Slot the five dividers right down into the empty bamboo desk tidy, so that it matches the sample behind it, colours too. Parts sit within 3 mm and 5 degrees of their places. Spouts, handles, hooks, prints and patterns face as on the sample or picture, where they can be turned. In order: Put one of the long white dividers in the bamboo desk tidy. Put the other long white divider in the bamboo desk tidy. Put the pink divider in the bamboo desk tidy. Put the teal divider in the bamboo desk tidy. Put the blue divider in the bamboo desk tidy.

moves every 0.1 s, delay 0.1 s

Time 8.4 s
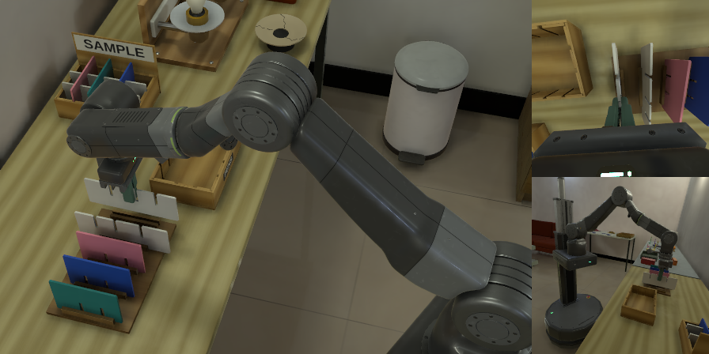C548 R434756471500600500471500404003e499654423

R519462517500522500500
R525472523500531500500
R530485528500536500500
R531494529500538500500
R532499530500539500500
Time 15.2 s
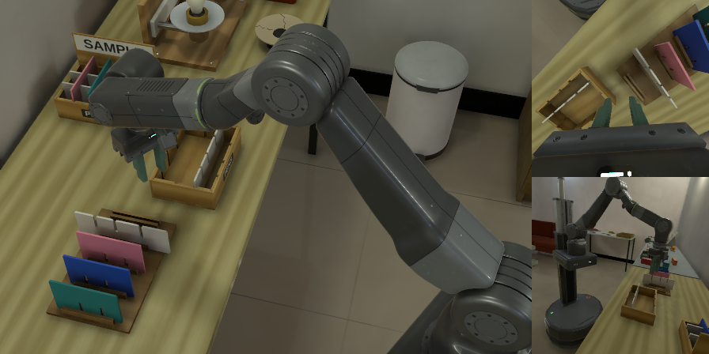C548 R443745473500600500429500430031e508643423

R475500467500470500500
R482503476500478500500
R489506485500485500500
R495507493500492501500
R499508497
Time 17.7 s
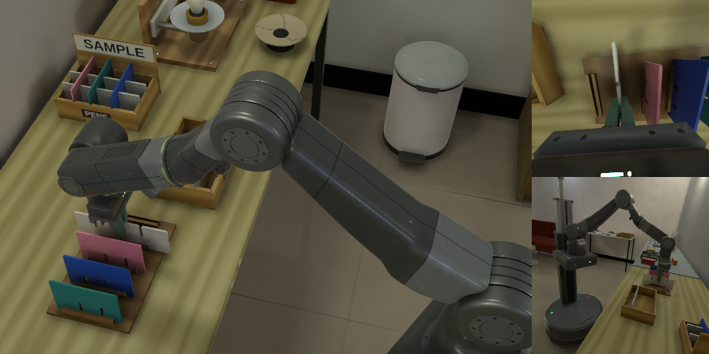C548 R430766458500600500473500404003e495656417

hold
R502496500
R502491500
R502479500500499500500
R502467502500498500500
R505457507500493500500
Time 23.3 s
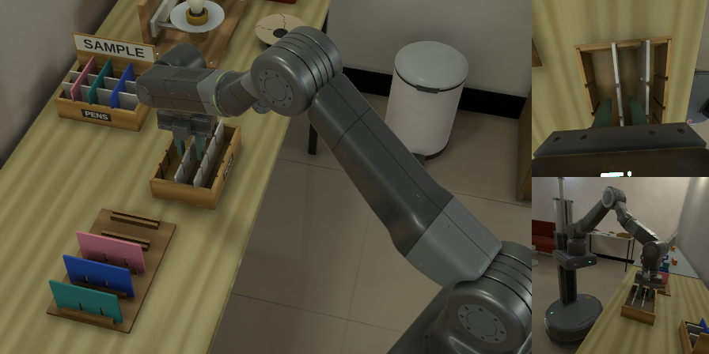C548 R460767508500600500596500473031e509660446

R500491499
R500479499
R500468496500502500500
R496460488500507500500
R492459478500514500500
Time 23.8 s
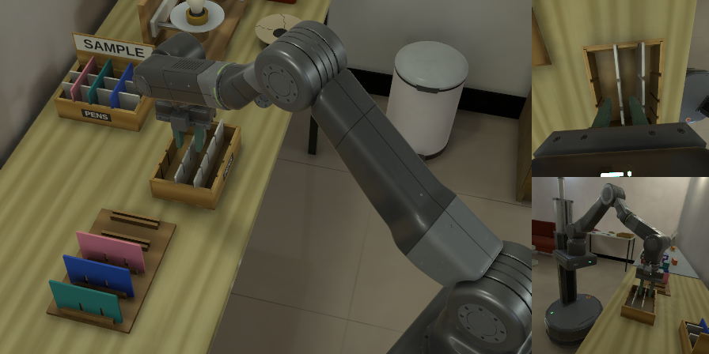C548 R460759507500600501596500471031e511655444

R485467465500523500500
R481479455500531500500
R478491447500536500500
R477497444500539500500
R476499444500540500500
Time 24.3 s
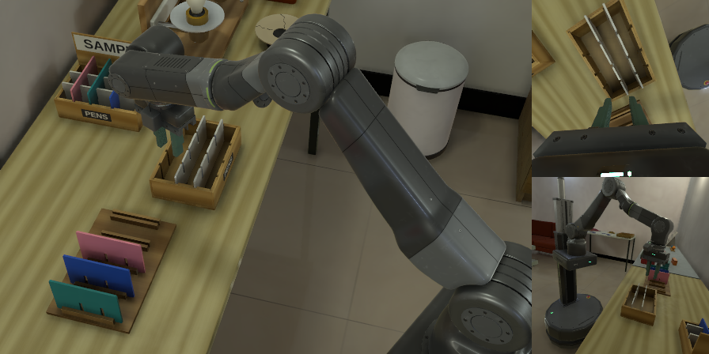C548 R451745488500600501574500432031e511644431

R476500444499539500500
R477500444499539501500
R477499445500539501500
R480499450500535500500
R482500457500530500500
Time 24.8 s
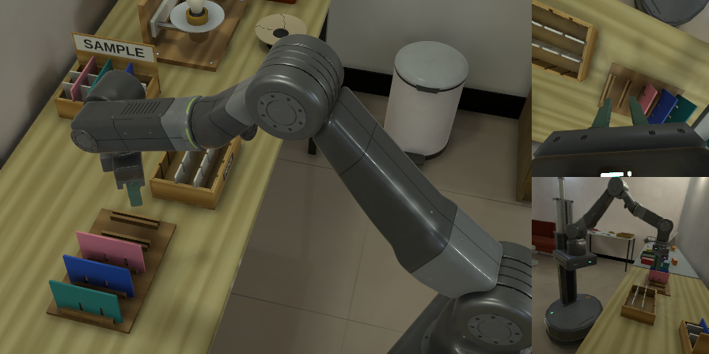C548 R437745459500600501510501401031e506641415

R487503468499523500500
R492505479499515500500
R497508490500508500500
R500509496500503501500
R501507499
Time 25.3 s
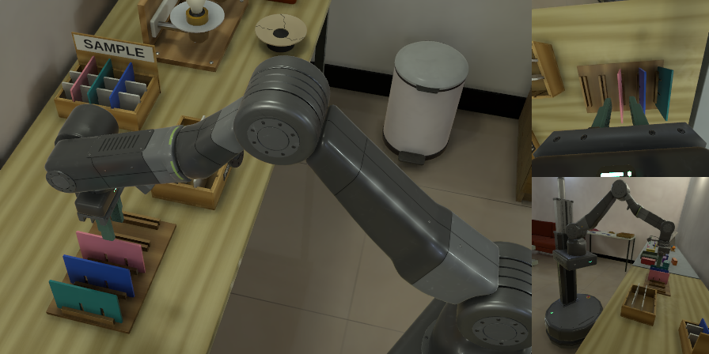C548 R430747443501600501474501404031e502643407

hold
R501500500500500500500
hold
hold
R500502501
R499506502
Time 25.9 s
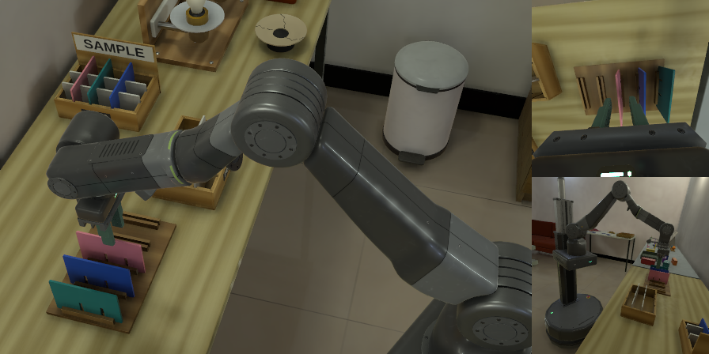C548 R430750443500600500473500404031e502643407

R497514502
R496521502
R497525501500501500500
R500523500500501500477
R502515500
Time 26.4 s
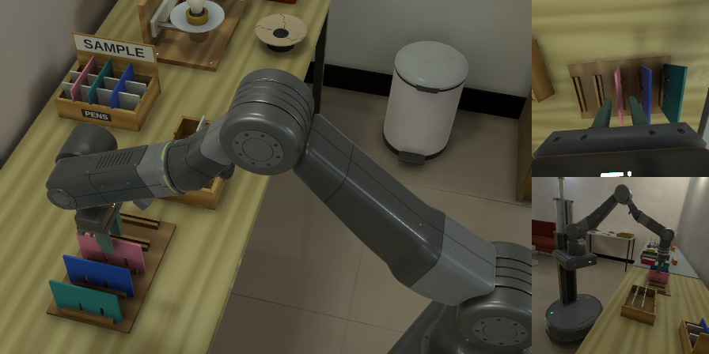C548 R428758444500600500473500404031e497649409

R502507500
R501502500
hold
R501499500
R501498500500500500494
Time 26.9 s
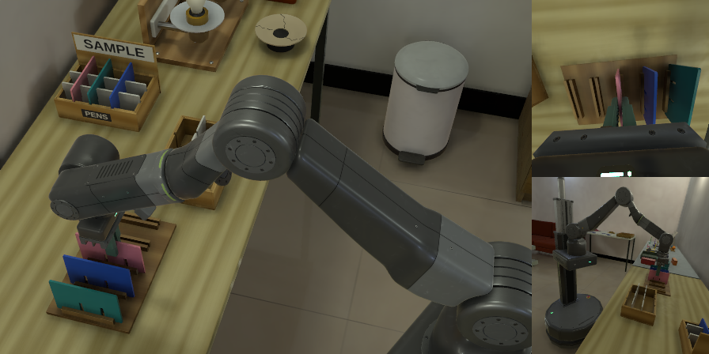C548 R428763444500600500472500404006e496651409

hold
hold
hold
R502496500
R502490500
R502477501
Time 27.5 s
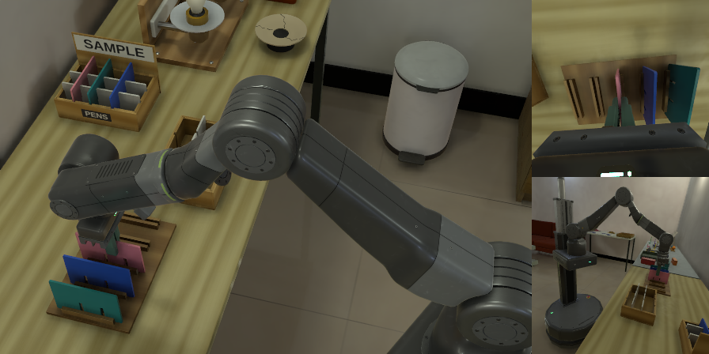C548 R428763444501600500472500404003e496651409

R503466503
R507457510
R513455519
R521462532
R528474543
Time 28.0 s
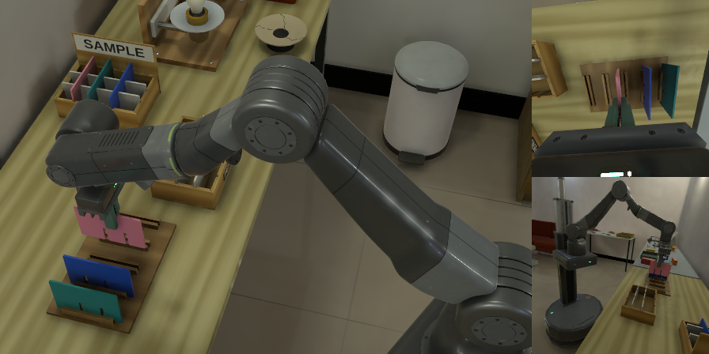C548 R431745448500600500472500404003e503642409

R532486550
R534494552
R535499552
R535499551
R532499548
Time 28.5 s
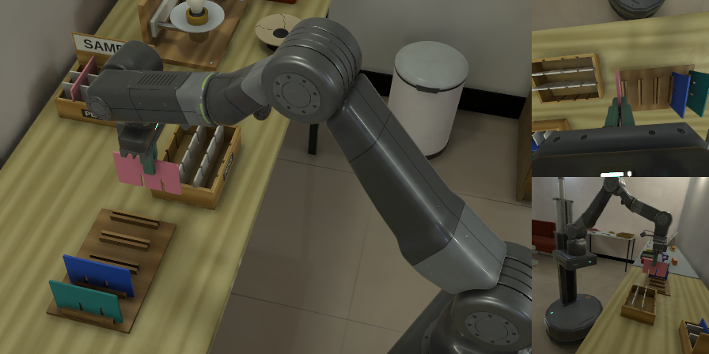C548 R448738473500600500472500404003e513638422

R528499542
R521504531
R514508521
R508511511
R503511504
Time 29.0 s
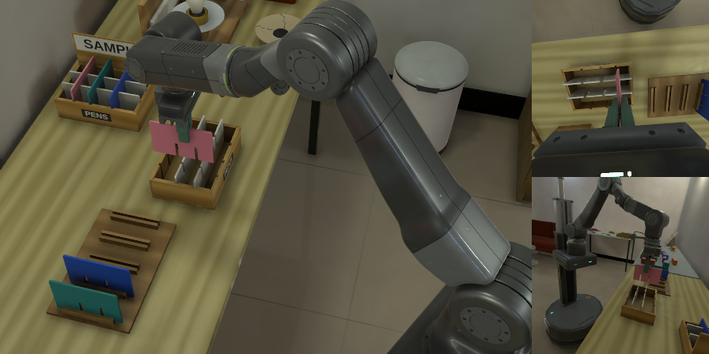C548 R461740493500600500472500404003e517639432

R501508500
R501504499
R501501499
hold
hold
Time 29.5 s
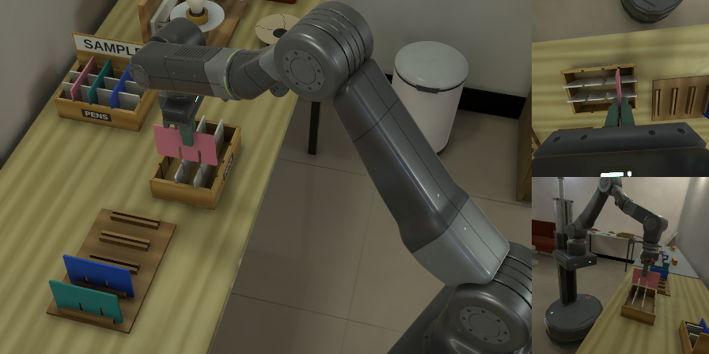C548 R462743494501600500472500404003e517641433

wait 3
R501502499500499501500
R501504499
R500505500
R500505500
R501506500
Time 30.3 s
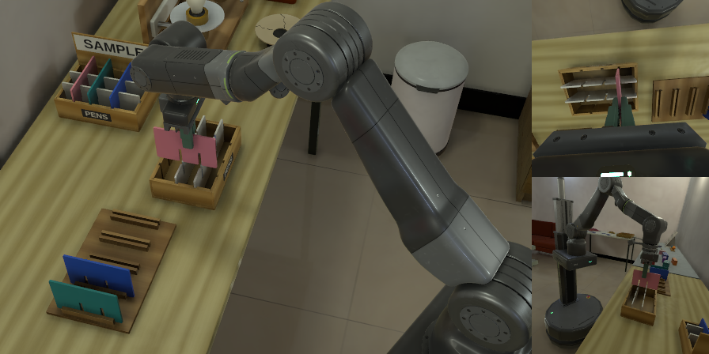C548 R461746494500600500473500404003e516641434

R501507499
R501509499
R501512499
R500516500
R500519500
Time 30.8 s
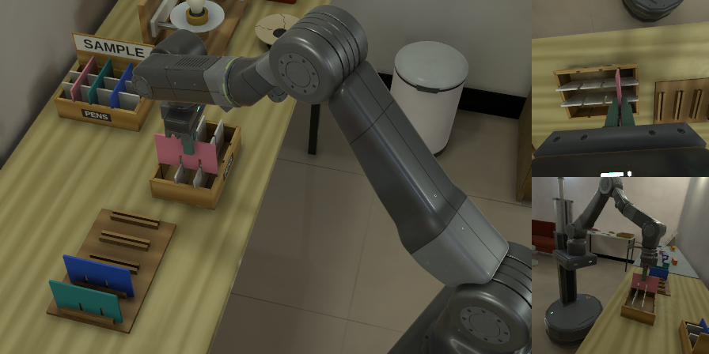C548 R462750494500600500473500404003e515643435

R501521500
R501522499
R501522499
R501521500
R500518500
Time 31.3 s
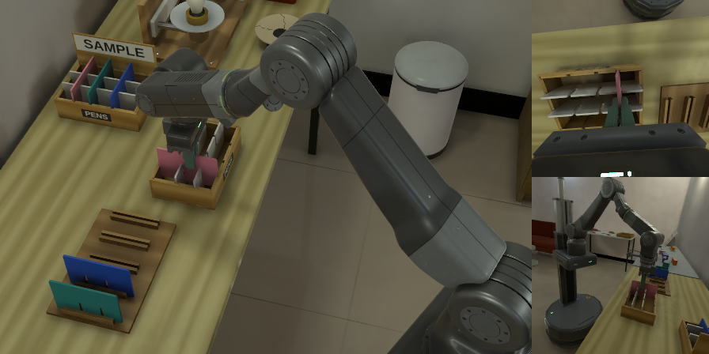C548 R462761494500600500473500404003e512648437

R500515500
R501509499
hold
hold
R501504499500500500524
R501501499500500500528
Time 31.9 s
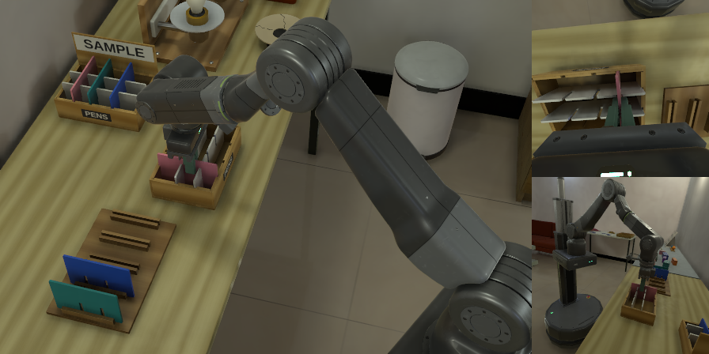C548 R461764494500600500473500404003e511650438

R501500499
hold
hold
hold
hold
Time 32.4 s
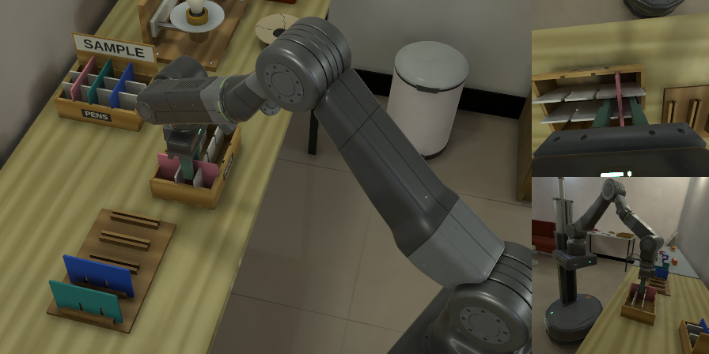C548 R461764494500600500473500404031e511650438

R501498500
R501495500
R501490500
R500479499
R499468497
R496462489
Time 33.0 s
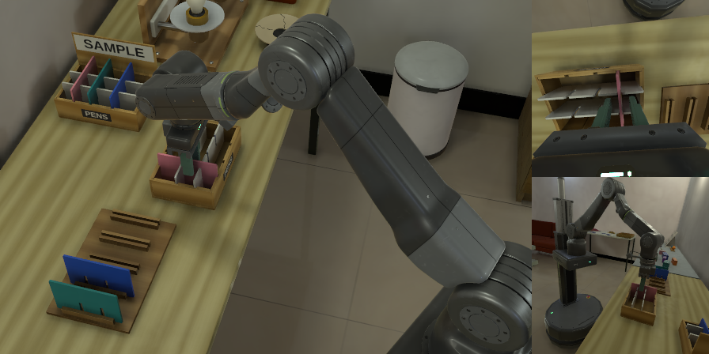C548 R461760494500600500473500404031e512648437

R491465478
R484477465
R479488454
R476496447
R475498444
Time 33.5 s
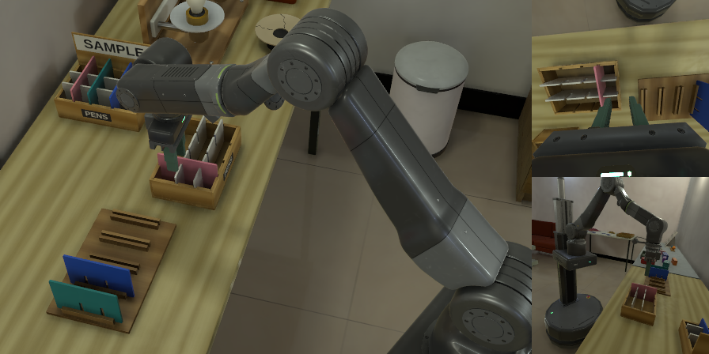C548 R456746483500600500473500404031e514639426

R474500443
R474500443
R474499444
R474499444
R475499444
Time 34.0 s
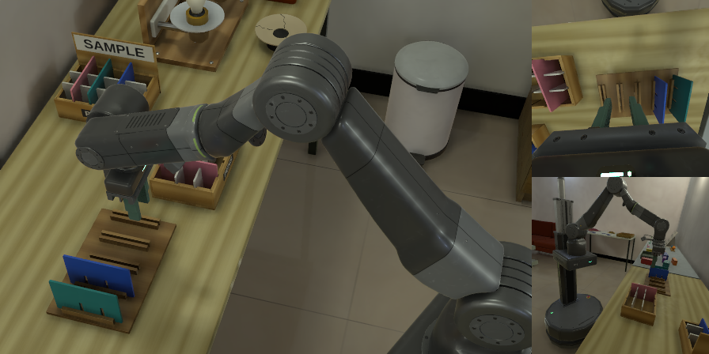C548 R440745450500600501473501404031e508638410

R475499445
R477499449
R480500456
R486503467
R491505478
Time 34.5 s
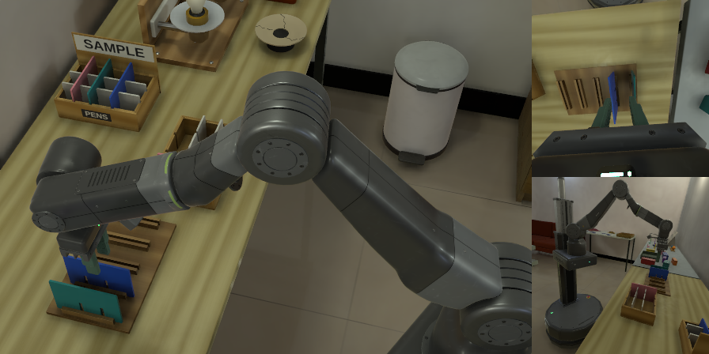C548 R426745423500600501473501404031e502640396

R496508489
R499509496
R501507499
R501503500
hold
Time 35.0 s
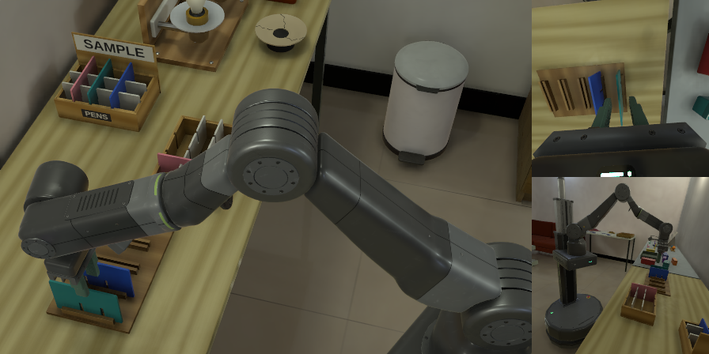C548 R423749417500600500473500404031e499643393

hold
hold
R500502501
R499506502
R497514502500501500500
R496521502
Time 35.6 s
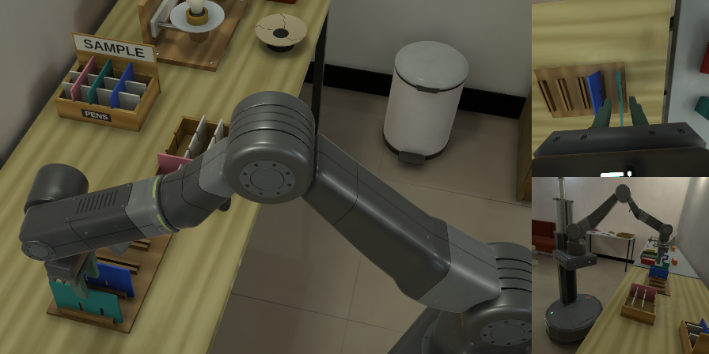C548 R422752417500600500473500404031e498644394

R497524502
R500522501500500500477
R502515500
R501508500
R501502500
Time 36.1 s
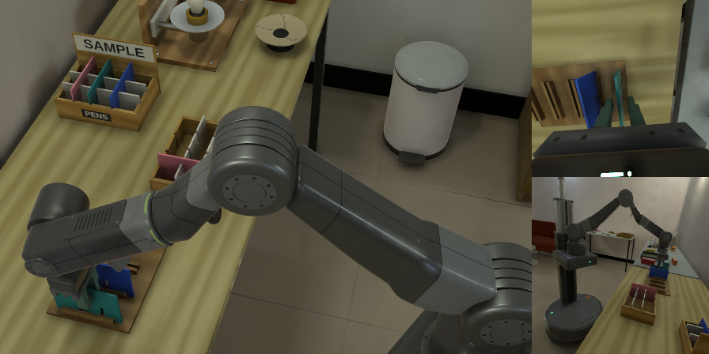C548 R421763418500600500472500404014e494651394

hold
R502498500500500500494
R501498500
hold
hold
hold
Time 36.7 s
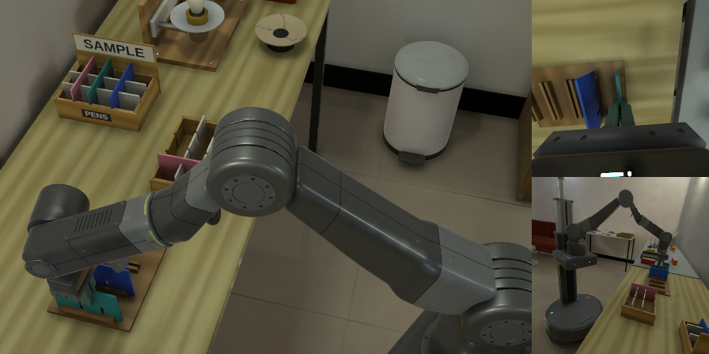C548 R421763418501600500472500404003e493651395

R501495500
R501489500
R502475501
R503462504
R508453514
R514452525
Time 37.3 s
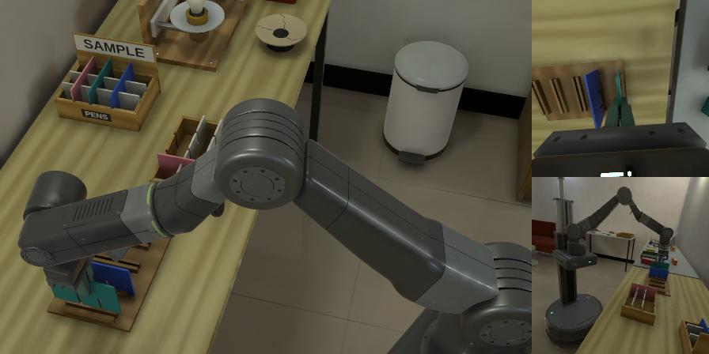C548 R421756418500600500472500404003e497646395

R521460540
R526472551
R529485558
R530494559
R531499559
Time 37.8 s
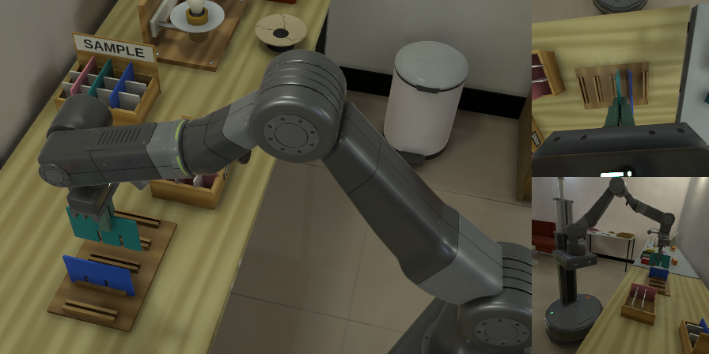C548 R432736440500600500472500404003e508636405

R531499559
R531498560
R530499560
R530499559
R530499558
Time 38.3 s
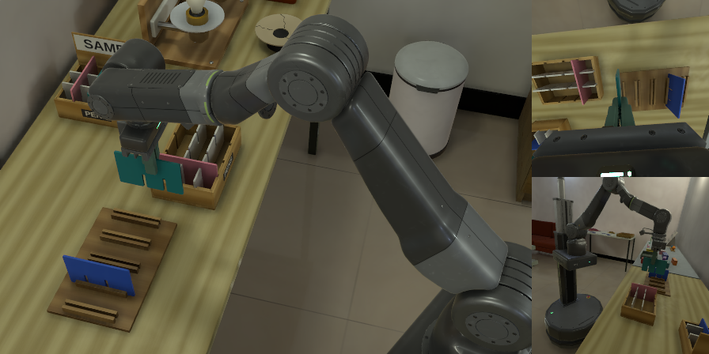C548 R447736469500600500472500404003e514636420

R528499556
R526500551
R520501539
R514504527
R508507514
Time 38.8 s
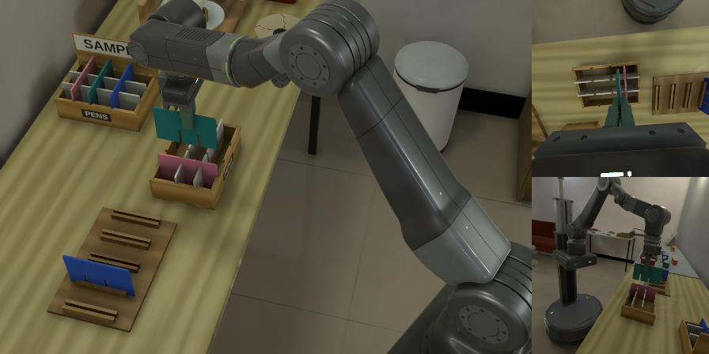C548 R463736499500600500472500404003e519640435

R504509505
R501508500
R501505499
R501501499500499501500
hold
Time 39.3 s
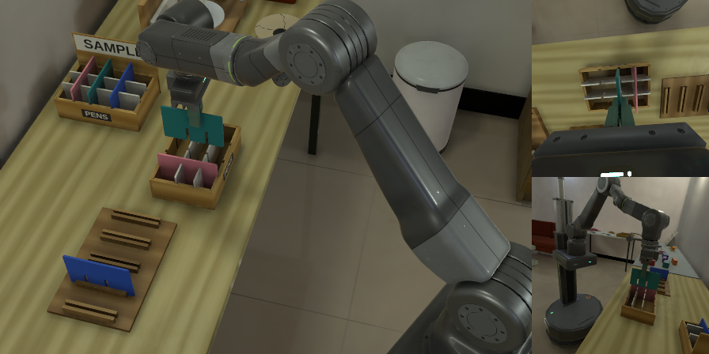C548 R465740503501600500472500404003e518643438

R500499500500500500500
hold
hold
R501498499
hold
